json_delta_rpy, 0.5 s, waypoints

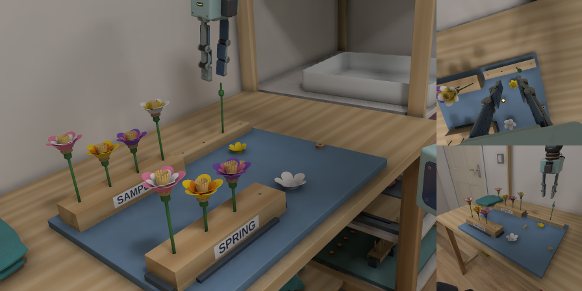R 700 181 218, 13 7 -99, 42 -91 -1, 38. Base. Camera -259 545 470, 86 -32 -40, -38 -92 -10

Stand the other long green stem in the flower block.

{"arm": {"position": {"x": 29.7, "y": -17.9, "z": -12.8}, "rotation": {"roll": 0.1, "pitch": -1.3, "yaw": 0.0}}, "base": {"forward": -0.1, "left": 0.1, "turn_left": 0.0}}
